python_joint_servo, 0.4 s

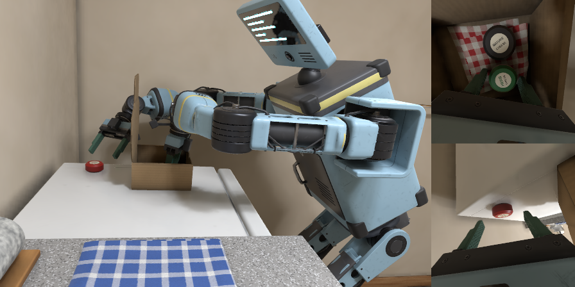R joints 118 29 -92 56 126 -46 130, 745 -139 901, 38 67 -64, -87 50 0, 85. L joints 121 3 -90 82 81 -85 60, 528 -72 874, 17 -6 -98, -34 -94 0, 66. Torso joints 350. Base. Camera 576 923 1225, -18 -95 -25, -98 16 9
right.servo_j([2.051, 0.510, -1.612, 0.974, 2.199, -0.801, 2.266])
right.gripper.move(0.085)
left.servo_j([2.107, 0.045, -1.574, 1.434, 1.408, -1.479, 1.049])
left.gripper.move(0.066)
torso.move(0.350)
base.move(0.000, 0.000, 0.000)

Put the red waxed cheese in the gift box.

right.servo_j([2.025, 0.448, -1.598, 0.894, 2.200, -0.801, 2.237])
left.servo_j([2.138, 0.049, -1.543, 1.438, 1.435, -1.515, 1.044])
